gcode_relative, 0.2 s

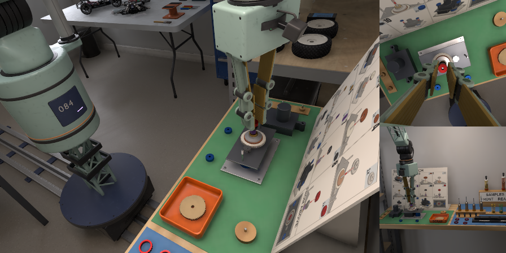R 854 38 124, 0 0 -100, -45 -89 0, 20. Camera 998 -371 475, -48 60 -65, 84 51 -15

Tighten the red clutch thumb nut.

G91 G1 X0.3 Y0.1 Z-0.7 A0.0 B-0.2 C-17.4 S12.5
